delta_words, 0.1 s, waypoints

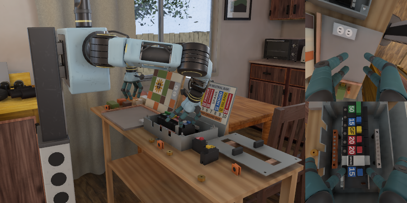R 144 416 1176, -23 89 39, 86 0 51, 112, tips 19 -92 115, 19 92 115, -19 32 130, -19 -34 130. L -115 350 1408, 0 100 0, -70 0 -72, 35, tips 19 25 131, 19 -26 131, -19 -25 131, -19 25 131. Base. Camera 497, 0 26 96, 100 2 0

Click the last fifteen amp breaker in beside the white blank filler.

R left 1 down 14 tipaway 0t500500499i500501499m500500501r500502501 L right 2 tipaway 0 open 1t500500500i500500500m500500501r500500500 B500500500
